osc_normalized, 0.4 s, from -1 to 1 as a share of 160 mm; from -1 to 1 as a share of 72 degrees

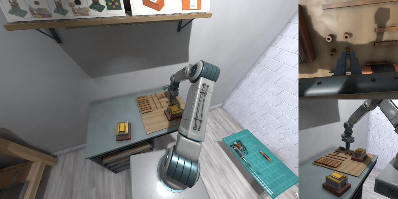R 609 -179 62, 0 0 -100, 99 13 0, 8. Base. Camera 2 137 748, 67 -11 -73, -17 -99 0

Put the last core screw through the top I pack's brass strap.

[0.001, -0.001, 0.088, 0.000, 0.000, 0.000, 0.87, 0.000, 0.000, 0.000]
